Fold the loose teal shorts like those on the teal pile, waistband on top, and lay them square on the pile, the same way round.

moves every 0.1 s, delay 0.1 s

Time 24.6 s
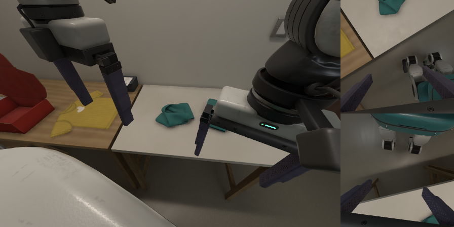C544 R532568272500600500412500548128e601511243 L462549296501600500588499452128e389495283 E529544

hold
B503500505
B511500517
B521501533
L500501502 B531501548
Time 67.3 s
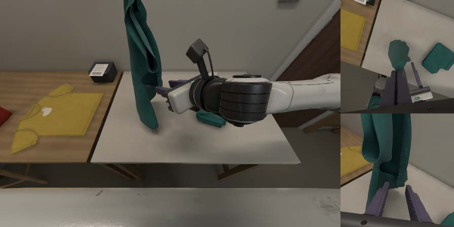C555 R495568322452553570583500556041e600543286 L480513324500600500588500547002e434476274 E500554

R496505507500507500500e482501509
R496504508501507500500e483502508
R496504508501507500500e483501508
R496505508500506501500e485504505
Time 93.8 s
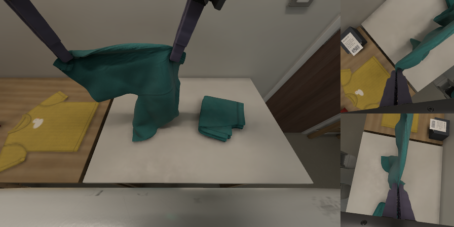C554 R503540317469595507501493600003e589502286 L435540317500599511585505447002e383494258 E500554

hold
hold
hold
hold
hold
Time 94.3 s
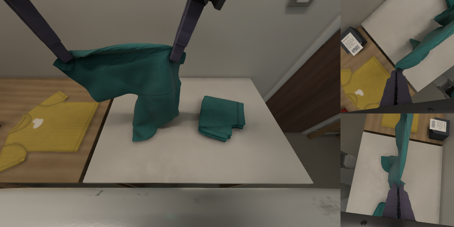C554 R503540317469595507501493600003e589502286 L435540317500599511585505447002e383494258 E500554

hold
hold
hold
hold
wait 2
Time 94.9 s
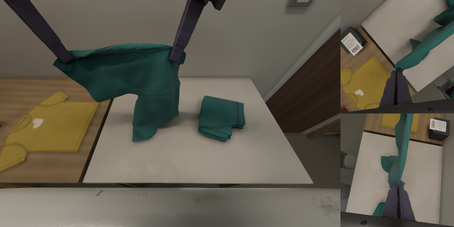C554 R503540317469595507501493600003e589502286 L435540317500599511585505447002e383494258 E500554

hold
hold
hold
hold
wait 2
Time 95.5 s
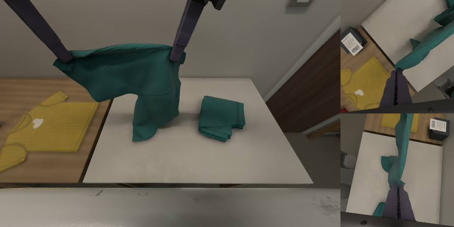C554 R503540317469595507501493600003e589502286 L435540317500599511585505447002e383494258 E500554

hold
hold
R501503501498504499500 L499500501
R501506501496509498500 L499500502499500501500
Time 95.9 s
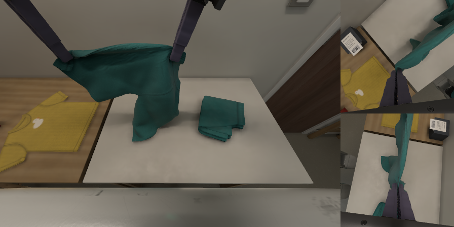C554 R503540317469595507502493600003e589502286 L435540317500599511585505447002e383494258 E500554

R501507501495511498500 L499500503
R501506501494511498500 L500500503499500500500
R501506501494511498500 L500500502499500500500
R501507501495511498500 L500500502
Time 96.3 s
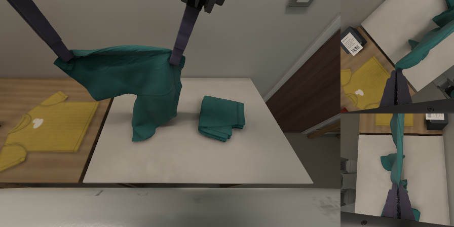C554 R503543317473596504518501598003e587502287 L435540318501600509585504447002e384494259 E500554

R501507501495511498500 L500500502499500501500
R501506501495511498500 L500500502
R501506501495511497500 L500500502498500500500
R500506501494511497500 L499500502
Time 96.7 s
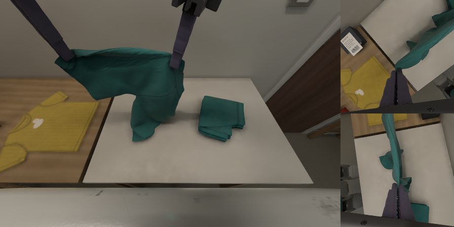C555 R503546317477597501534507594003e585502287 L435540318500600508585504447002e385493260 E500554

R500506501494511498500 L500500502499500500500
R501507500495511498500 L500500502
R501506500495511498500 L500499502499500500500
R500506500495511498500 L500499502
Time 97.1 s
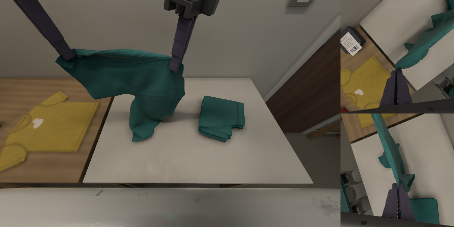C555 R503549318480598496549513586003e582502288 L435540319500600506585503447002e386493261 E500554

R500507501495511498500 L500500502499500500500
R501506501495511498500 L500500502
R501506500495511498500 L500500502499500501500
R500506500495511498500 L500500502
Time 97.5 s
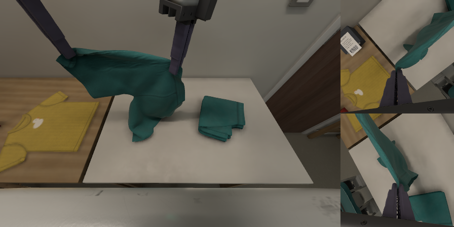C555 R503551318482598492563518576003e580502289 L435540320501600504585502447002e387493262 E500554

hold
R500501500499502499500
hold
hold
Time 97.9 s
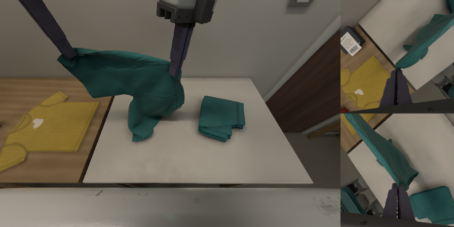C554 R503553318483598490569520570003e579503290 L435540321500600504585502447002e388493263 E500554

hold
hold
hold
hold
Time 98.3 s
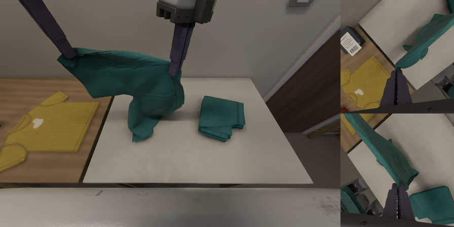C554 R503553318483598490569520570003e579503290 L435540321500600504585502447002e388493263 E500554

hold
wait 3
R501492501503497501500 L499489500501499500500
R500484502505493501500 L499479501502499500500
R500480501506491501500 L499475501503499500500
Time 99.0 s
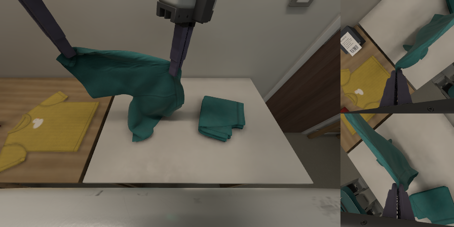C555 R503552318482598491568519571003e579502289 L435538321500600504585502447002e388492263 E500554

R500481501506491501500 L498476503503499500500
R500482503506492502500 L497476503503499500500e506489496
R500483503506492502500 L497477503503499501500
R499483503506492501500 L497478504503499501500
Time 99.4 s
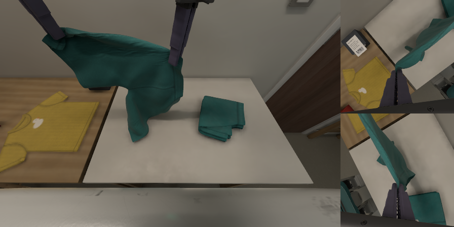C555 R503544319481598497558514581003e579499288 L435528322501600508585503448002e390489262 E500554

R499484503506492501500 L497480505503499501500
R499486503506491501500 L496483505503499500500
R499486503507491501500 L496485504503499500500
R499487503507492501500 L496487505503498501500
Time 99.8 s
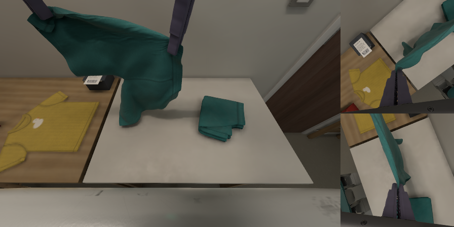C555 R502537320479598503547507588003e579497287 L434520323501599512586506449002e392486262 E500554

R499489504506492501500 L496490506504498501500
R499490504506491501500e502495496 L496494506504498500500
R498492504506491501500 L495496506504497498500
R498494504506492501500 L495496507504495497500
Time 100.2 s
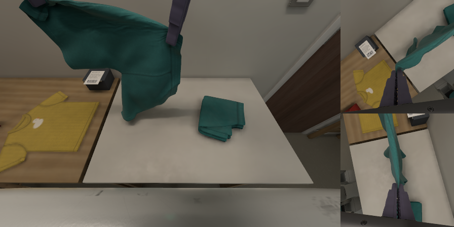C555 R501532322476597509536500593003e580494285 L433515326501599517587508451002e393485261 E500554

R498495505506493501500 L494497509504494497500
R498496506507494500500 L494497511504494497500
R498497507507496499500 L493498512504494496500
R497497510507497498500 L492498512505494496500
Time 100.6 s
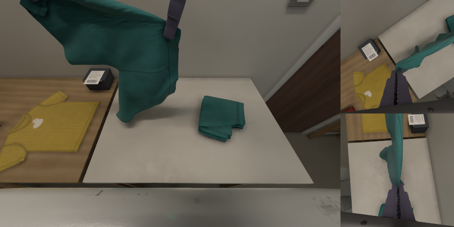C555 R500529324474595516526491596003e580494285 L431514329505597522590506457002e391486260 E500554

R496498512507497498500 L490498513505494497500
R495498514508497499500 L490498515504494497500
R495498516508497499500 L490498517504494496500
R494498518507497498500 L489498517505493496500
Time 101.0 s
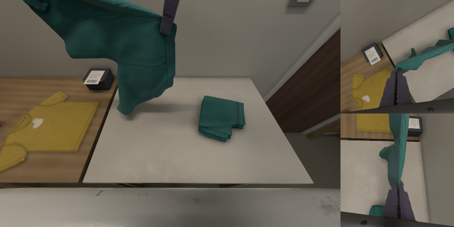C554 R497528329475594525522481596003e578493285 L429513334509596528593502463003e390487260 E500554

R492498520507497498500 L487499518505493497500e497501498
R492498521508497498500 L486499519504493497500
R492499523508498498500 L487498520505493497500
R491499525507498499500 L486498521505493497500
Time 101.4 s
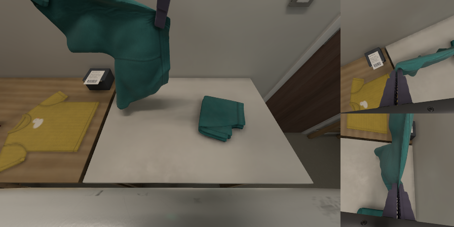C554 R493527337475591533517471594003e574493286 L425513342512593534596498471003e389488261 E500554

R490499525507497499500 L485498522505494496500
R490499526508497498500 L485499522504494496500
R489499528508498498500 L485499523504493497500
R488498529508498499500 L484499524505493497500
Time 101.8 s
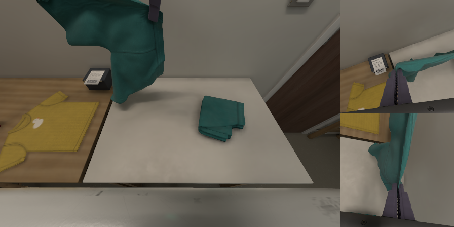C555 R488527347475588541513461591003e567493287 L420512350515590540597494477003e389490263 E500554

R488498529508497499500 L484499524505493496500
R488499530508497498500 L484499525505493496500
R489499529507498498500 L484499524505494497500
R494500519505499499500 L488499516
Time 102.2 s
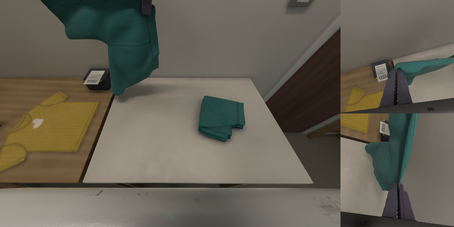C554 R482526360475584549509451587003e558495289 L415512360517587546598489485003e391492266 E500554

L493499506502497500500
L497498501
hold
R502500501
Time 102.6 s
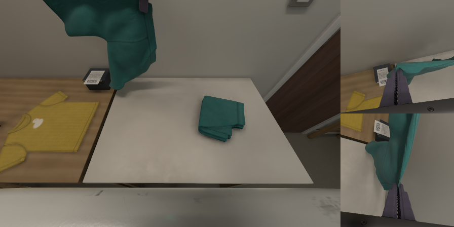C554 R480526364475582552508448585003e555496289 L413511364517585549598488487003e391492267 E500554

hold
hold
hold
hold
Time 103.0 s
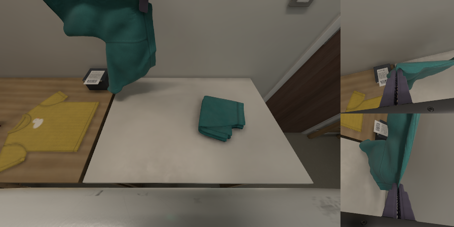C555 R480526364475582552508448585003e555496289 L413511364517585549598488487003e391492267 E500554

hold
hold
hold
hold
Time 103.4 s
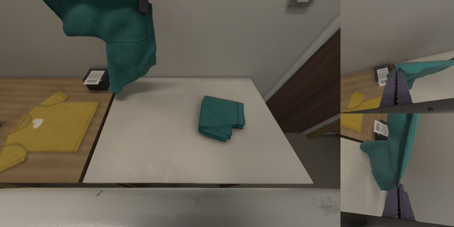C555 R480526364475582552508448585003e555496289 L413511364517585549598488487003e391492267 E500554

hold
hold
hold
hold
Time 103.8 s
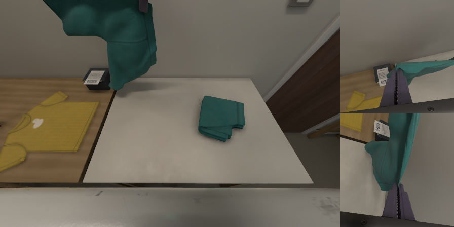C555 R480526364475582552508448585003e555496289 L413511364517585549598488487003e391492267 E500554

hold
hold
hold
hold
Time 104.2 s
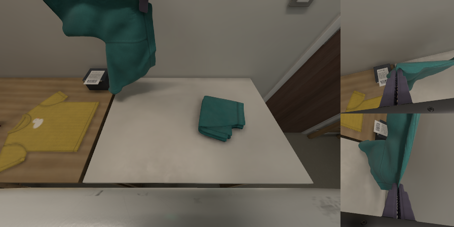C555 R480526364475582552508448585003e555496289 L413511364517585549598488487003e391492267 E500554

hold
hold
hold
hold
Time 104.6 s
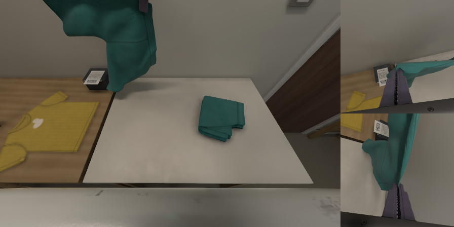C555 R480526364475582552508448585003e555496289 L413511364517585549598488487003e391492267 E500554

hold
hold
hold
hold
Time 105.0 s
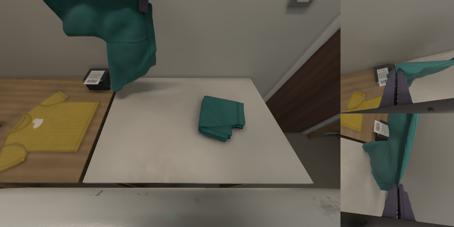C555 R480526364475582552508448585003e555496289 L413511364517585549598488487003e391492267 E500554

hold
hold
hold
hold
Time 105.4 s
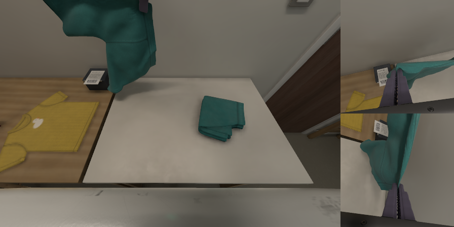C555 R480526364475582552508448585003e555496289 L413511364517585549598488487003e391492267 E500554

hold
hold
hold
hold
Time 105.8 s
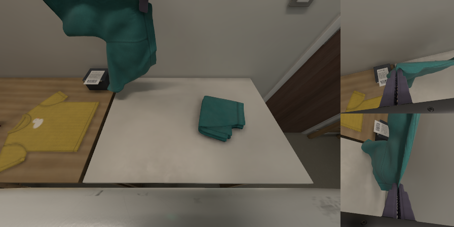C555 R480526364475582552508448585003e555496289 L413511364517585549598488487003e391492267 E500554

hold
hold
hold
hold
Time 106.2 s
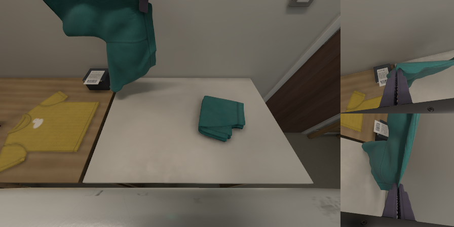C555 R480526364475582552508448585003e555496289 L413511364517585549598488487003e391492267 E500554

hold
hold
hold
hold
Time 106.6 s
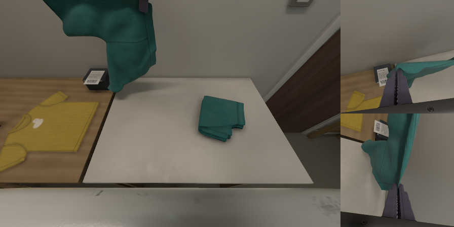C555 R480526364475582552508448585003e555496289 L413511364517585549598488487003e391492267 E500554

hold
hold
hold
hold
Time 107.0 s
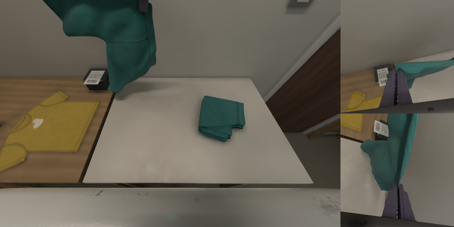C555 R480526364475582552508448585003e555496289 L413511364517585549598488487003e391492267 E500554

hold
hold
hold
hold
